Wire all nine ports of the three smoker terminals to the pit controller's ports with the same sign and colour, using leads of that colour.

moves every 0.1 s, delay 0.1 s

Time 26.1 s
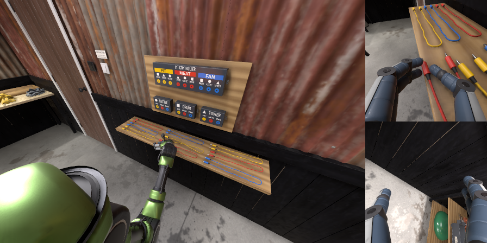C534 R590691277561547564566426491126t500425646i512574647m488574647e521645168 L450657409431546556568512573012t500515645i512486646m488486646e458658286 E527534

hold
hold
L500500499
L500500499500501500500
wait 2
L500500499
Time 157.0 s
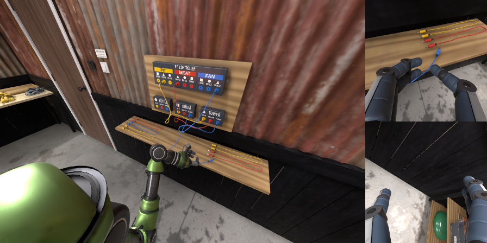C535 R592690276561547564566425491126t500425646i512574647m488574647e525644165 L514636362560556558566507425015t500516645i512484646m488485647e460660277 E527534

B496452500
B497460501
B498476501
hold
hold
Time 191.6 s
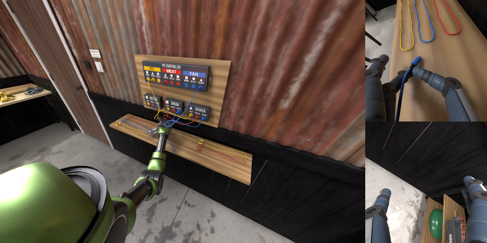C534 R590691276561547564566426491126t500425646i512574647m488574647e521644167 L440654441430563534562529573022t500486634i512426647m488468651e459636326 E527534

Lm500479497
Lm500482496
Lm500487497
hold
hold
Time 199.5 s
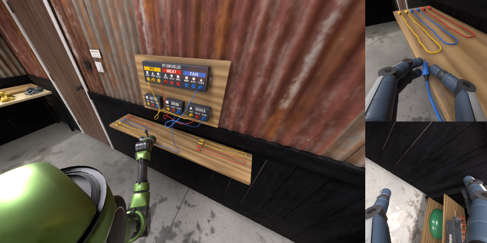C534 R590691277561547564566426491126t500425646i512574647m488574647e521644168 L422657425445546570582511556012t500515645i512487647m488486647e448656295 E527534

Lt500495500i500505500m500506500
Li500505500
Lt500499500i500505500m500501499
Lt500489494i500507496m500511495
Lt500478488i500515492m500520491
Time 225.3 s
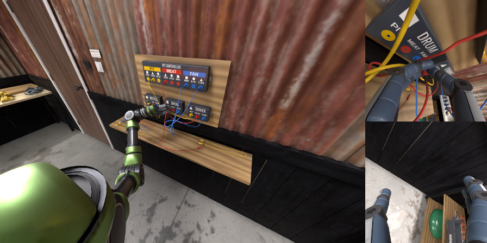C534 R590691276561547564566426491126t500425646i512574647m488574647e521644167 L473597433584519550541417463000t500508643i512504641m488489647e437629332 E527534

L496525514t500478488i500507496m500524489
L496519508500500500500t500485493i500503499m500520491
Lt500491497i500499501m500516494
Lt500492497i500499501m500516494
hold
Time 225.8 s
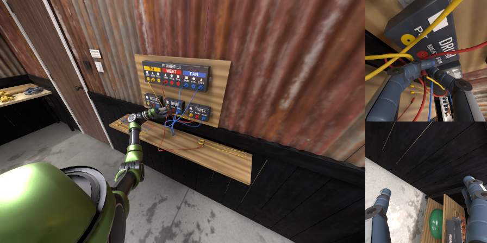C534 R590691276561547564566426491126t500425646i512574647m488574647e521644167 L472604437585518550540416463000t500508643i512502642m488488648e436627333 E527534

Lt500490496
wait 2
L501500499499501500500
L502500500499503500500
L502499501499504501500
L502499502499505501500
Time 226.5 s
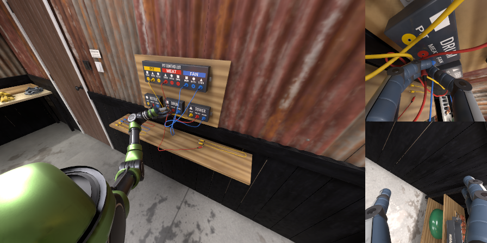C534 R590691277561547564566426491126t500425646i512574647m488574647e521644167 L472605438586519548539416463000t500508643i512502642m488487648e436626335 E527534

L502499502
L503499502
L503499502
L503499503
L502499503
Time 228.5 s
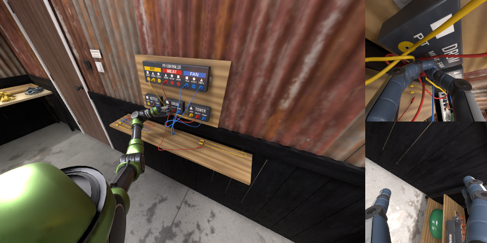C534 R591691277561547564566426491126t500425646i512574647m488574647e521645168 L476605442587520545538415463000t500505641i512505641m488487648e437620340 E527534

hold
hold
L505499504
hold
hold
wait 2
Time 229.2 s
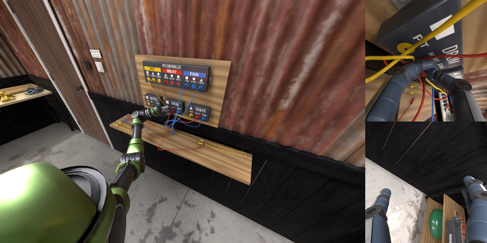C534 R591691277561547564566426491126t500425646i512574647m488574647e521645168 L476605442587520545538415463000t500505641i512505641m488487648e437619340 E527534

L501499499
L500499498
L499499497
L499499496
L499499496
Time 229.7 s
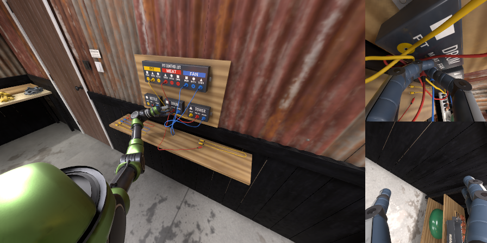C534 R590691277561547564566426491126t500425646i512574647m488574647e521644167 L475605441587520545538416463000t500505641i512505641m488487648e437620339 E527534

hold
hold
L499499496t500474483i500513492m500533482
Lt500482490i500506496m500525487
L498499495t500498499i500492502m500510494
L496499494t500510504i500481506m500499498
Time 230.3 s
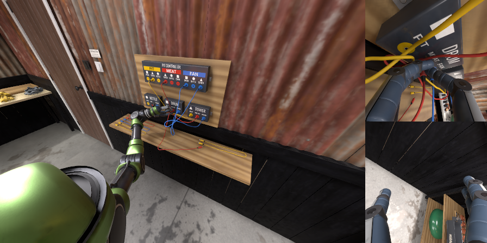C535 R590691276561547564566426491126t500425646i512574647m488574647e521644167 L475605441587520545538416463000t500506642i512502641m488487648e437621338 E527534

L489497488t500512504i500481506m500498498
L479495482t500511503i500481505m500498498
L470494474501500501500t500505501i500484503m500499499
L465493466502499503500t500501500i500488502
L465493456504497508500t500499500
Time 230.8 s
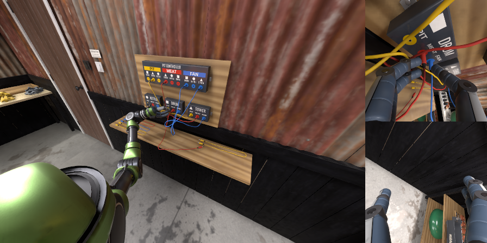C534 R590691276561547564566426491126t500425646i512574647m488574647e521644167 L466603434587520546540416462018t500518646i512480647m488485646e433626333 E527534

L468493446506495513500i500496501
L471493440508493518500i500500501
L473494438509492520500i500506499
L476495438509492520500i500507499
L480498438510493520500i500506499
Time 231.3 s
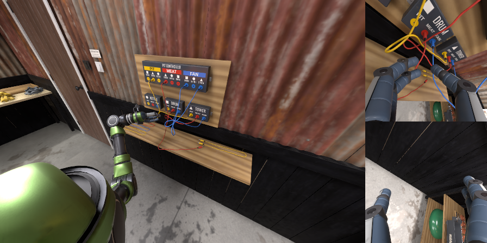C534 R590691277561547564566426491126t500425646i512574647m488574647e521644168 L453601410574534557562433459017t500517646i512481648m488484646e429640318 E527534

L491506441511495519500
L505515445513498519500
L523526453515503517500
L537534461517507515500
L546539467517509513500
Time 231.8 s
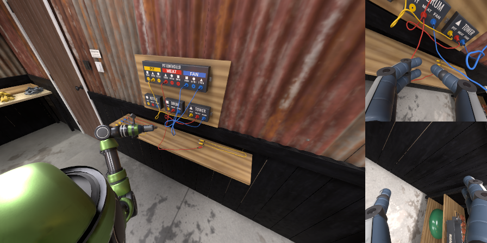C534 R590691277561547564566426491126t500425646i512574647m488574647e521645168 L456609388563540567578461450016t500517646i512484647m488484646e434651302 E527534

L549541470517510512500
L550540470516510512500
L550541470516510512500
L550540470516510512500
L550541471516510512500
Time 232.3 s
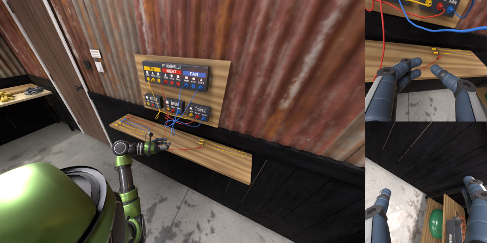C534 R590691277561547564566426491126t500425646i512574647m488574647e521645168 L477627376565535567574490433016t500517646i512484647m488484646e447659283 E527534

L550541472517510512500
L550540476516510512500
L551537490514512514500
L550532508511513516500
L546523531506513516500
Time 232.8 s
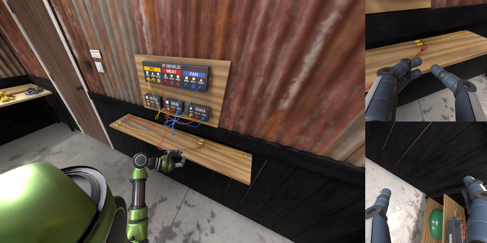C534 R590691277561547564566426491126t500425646i512574647m488574647e521645168 L496642369569532565563517424016t500517646i512484647m488484646e452661269 E527534

L540514547502512516500
L534506555499511515500
L529503554498510514500
L522501545498507511500
L516500534499505509500
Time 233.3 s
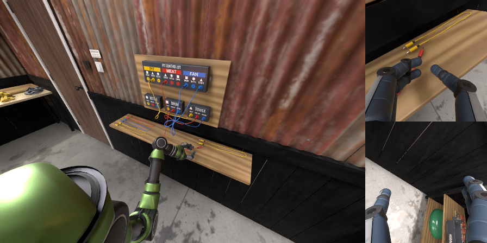C534 R590691277561547564566426491126t500425646i512574647m488574647e521644167 L513648390571548553542531415016t500517646i512484647m488484646e457654299 E527534

L509499519
hold
L501499501
L500498499500500500500
hold
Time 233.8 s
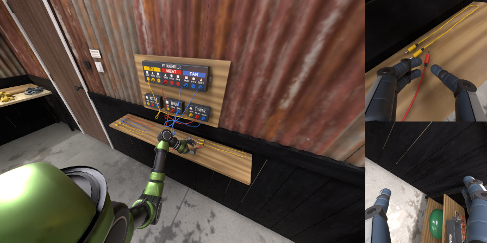C534 R590691277561547564566426491126t500425646i512574647m488574647e521644168 L516648395569551551539533414016t500517646i512484647m488484646e459651305 E527534

L501500500
L507503504
L514506509
L522510514500499500500
L525512516
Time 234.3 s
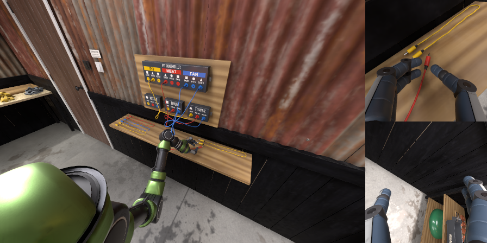C534 R590691277561547564566426491126t500425646i512574647m488574647e521644168 L520650398569551551539532414016t500517646i512484647m488484646e460650307 E527534

L522514514
L515514509500499500500
L507511504
L503506501
hold
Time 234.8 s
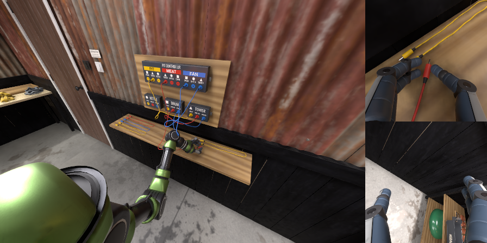C534 R590691276561547564566426491126t500425646i512574647m488574647e520644167 L526655402569551551540532414016t500517646i512484647m488484646e462649309 E527534

L500501499
hold
hold
hold
Lt500495500i500506500m500504501
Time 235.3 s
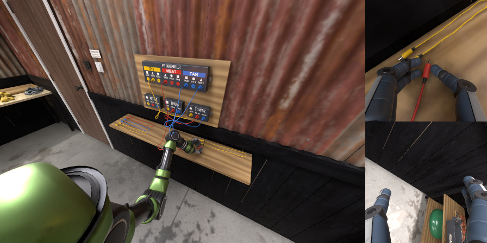C534 R590691277561547564567426491126t500425646i512574647m488574647e521644168 L526656402569551551540532414015t500516646i512484647m488484646e462649309 E527534

L500500500
L499500501t500495500i500506499m500504500
Lt500499500i500507500m500506500
L499499499500497500500i500506500m500501500
L498499496500494500500t500499500i500503500m500501500
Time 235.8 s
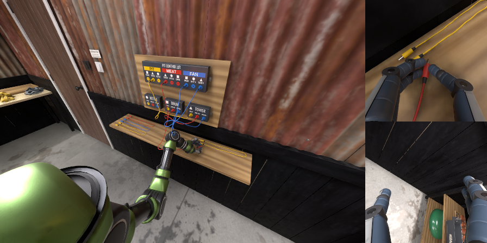C534 R590691277561547564566426491126t500425646i512574647m488574647e521644168 L526656403568551552541532415006t500513646i512493647m488488647e462649309 E527534

L497500493500489500500t500494498i500501498m500503498
L495500491501486500500t500492496i500502497m500507497
L495500489501483500500t500493497i500502498
L494500488501482500500i500502499m500508497
L495500487500481499500t500497499
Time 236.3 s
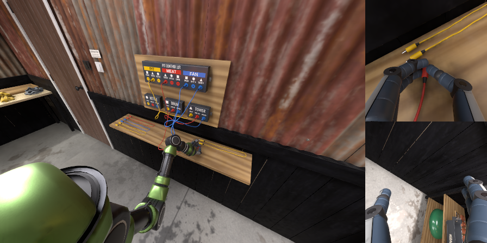C534 R590691277561547564566426491126t500425646i512574647m488574647e521644168 L524656400556551565557533425000t500509644i512496645m488487647e462654299 E527534

L494500487500480499500
L494500488500480499500
L494500488500480500500
L494500488500480500500
L494500488501480500500
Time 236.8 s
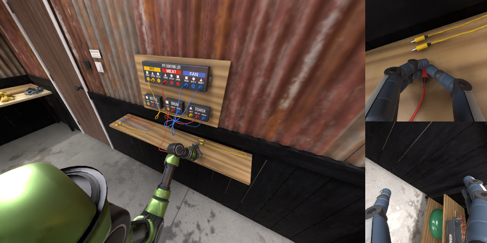C534 R590691277561547564567426491126t500425646i512574647m488574647e521644168 L521656395535551579577533445000t500509644i512496644m488487647e461658287 E527534

L494500488501480499500
L494500488501480499500
L495500488500480499500
L495500488500480499500
L495500488501480499500
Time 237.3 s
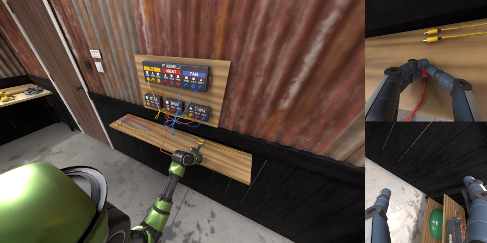C534 R590691277561547564567426491126t500425646i512574647m488574647e521645168 L518656391511550586590532470000t500509644i512496644m488488647e460659279 E527534

L494500489501481499500
L494500489501481499500
L494500489501480499500m500509496
L495500489501480499500
L495500490501480499500t500497499m500508497
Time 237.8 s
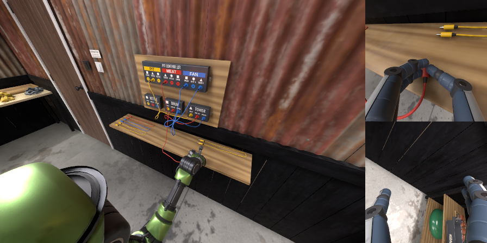C534 R590691277561547564567426491126t500425646i512574647m488574647e521644168 L515656387489549587595532495000t500509644i512496644m488488647e460660275 E527534

L495500490501480498500
L495501490501481498500
L495500490501482499500
L495501491501483499500
L495501492501484499500
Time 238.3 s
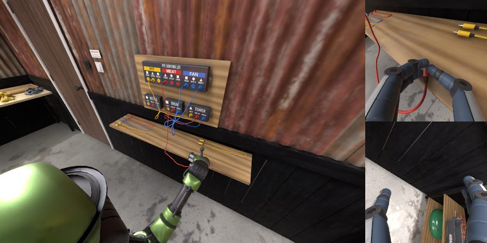C534 R590691277561547564567426491126t500425646i512574647m488574647e521644168 L512656382464547580593529524000t500509645i512497644m488489646e463660275 E527534

L496501493501486499500
L497501494500489499500
L497501495500491500500
hold
L498500498500497500500
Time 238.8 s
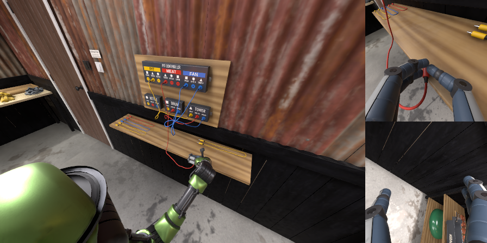C534 R590691277561547564567426491126t500425646i512574647m488574647e520644168 L511656380453547574588528538000t500509645i512497644m488489646e465659276 E527534

L499500499
hold
hold
hold
hold
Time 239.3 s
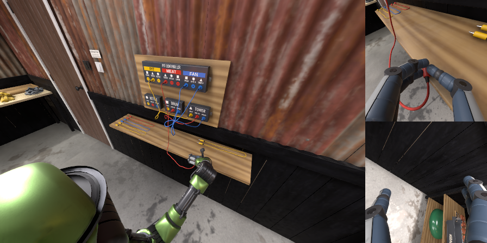C534 R590691277561547564567426491126t500425646i512574647m488574647e520644168 L511656380451547574587528540000t500509645i512497644m488489646e466659277 E527534

L498501500501501497500t500498500m500504499
L498501499503501495500t500501500m500501500
L497502499505501492500t500501500i500498500m500498500
L497503498506500491500t500503500i500497500m500497500
L497502498506500491500i500496500m500497500
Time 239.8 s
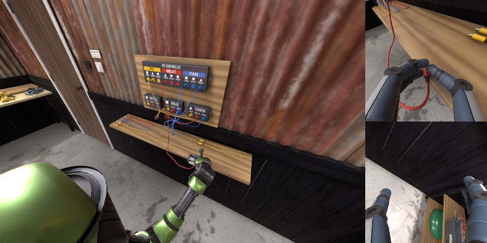C534 R590691277561547564567426491126t500425646i512574647m488574647e520644168 L511656379455547576589519540003t500512645i512495644m488487647e463660274 E527534

L498501498506500492500
hold
L499500499t500501499
hold
hold
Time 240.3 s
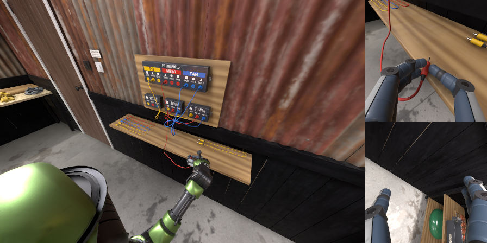C534 R590691277561547564567426491126t500425646i512574647m488574647e521645168 L510657379459546579590511541008t500513645i512493644m488485647e460660271 E527534

hold
hold
hold
Lt500501501i500497502m500502500
Lt500498501i500500502m500505500
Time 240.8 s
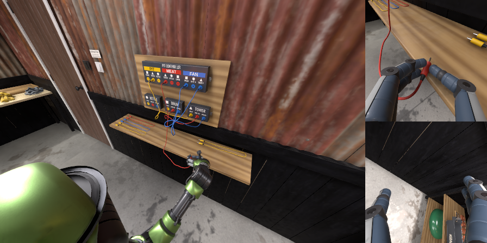C534 R590691277561547564567426491126t500425646i512574647m488574647e521644168 L510657379459546579590511541009t500514644i512492645m488485647e460660271 E527534

Li500501502
Lt500499501i500503501m500501500
Lt500499500i500503500m500503499
Lt500487494i500509496m500512495
Lt500476487i500516491m500521491
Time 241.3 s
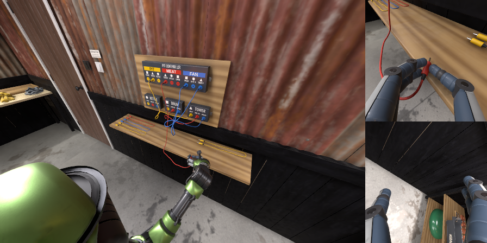C534 R590691277561547564567426491126t500425646i512574647m488574647e521644168 L510657379459546579590511541004t500512645i512495646m488488647e460660271 E527534

Lt500472482i500520488m500525487
Lt500476485i500514491
Lt500477487i500512493m500527486
Lt500478488m500528486
hold
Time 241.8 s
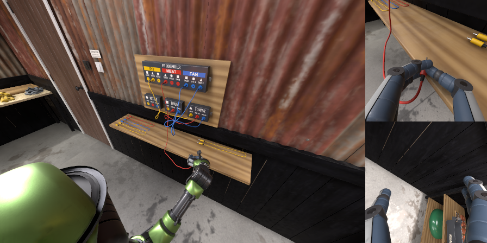C534 R590691277561547564567426491126t500425646i512574647m488574647e521644168 L510657379459546579590511541000t500507642i512503641m488488647e460660271 E527534

hold
L498487499
L495474498500502499500
L482462499498506498500
L467459500496511496500
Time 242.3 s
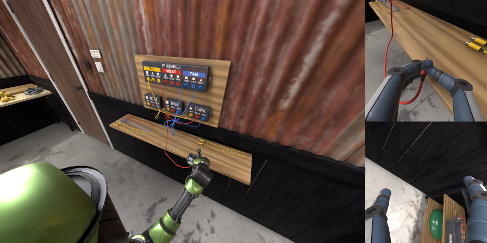C534 R590691277561547564567426491126t500425646i512574647m488574647e520644168 L509650379461547579592510539000t500507643i512503642m488488647e460660272 E527534

L453461501494516494500
L447465502493519493500
L445469502493521493500t500479488m500528485
L445470502493521493500
L446468503493521492500
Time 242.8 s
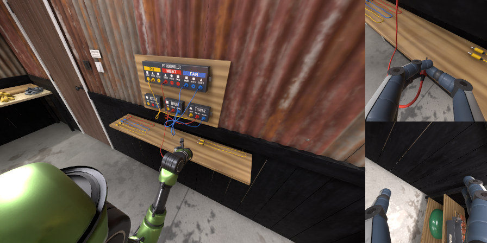C534 R590691277561547564566426491126t500425646i512574647m488574647e521644168 L488636380488558581599503512000t500508643i512503642m488488647e456661272 E527534

L448465505494521492500
L454456509495520492500
L461449512496518493500
L472441515497514493500
L482437517498511493500
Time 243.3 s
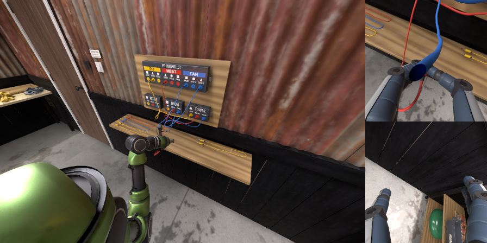C534 R590691277561547564566426491126t500425646i512574647m488574647e521644168 L470617384517563576598492484000t500508643i512503642m488488647e448655297 E527534

L492435518499508493500m500529484
L498434518500506494500
L501434519501504494500t500476485m500526487
L503434519502504494500
L504434519502504494500
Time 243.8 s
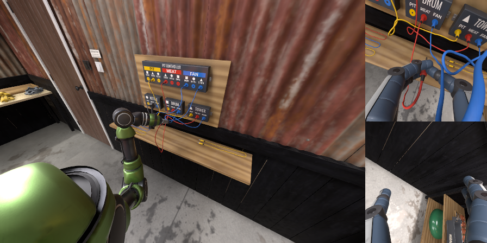C534 R590691277561547564566426491126t500425646i512574647m488574647e521644168 L468589392530561573595483475000t500507642i512503642m488487647e441638324 E527534

L504434519502504494500
L505436521502505494500
L506439524503506494500
L510446530504507495500
L514455536504509496500
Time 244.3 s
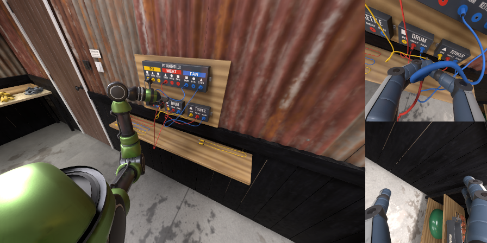C534 R590691276561547564566426491126t500425646i512574647m488574647e521644167 L471563403541556572591475467000t500507642i512503642m488487647e437617341 E527534

L519467542505511497500
L522479546506512498500
L523489548506512499500
L522495546506511500500
L520498539505510500500
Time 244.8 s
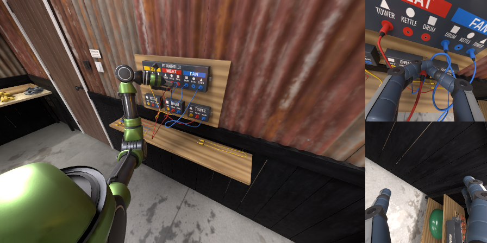C534 R590691276561547564566426491126t500425646i512574647m488574647e521644167 L480554423555550567583476450000t500507642i512503642m488487647e440603349 E527534

L515499529504508500500
L510499517
hold
L501499501501500500500
L500499498
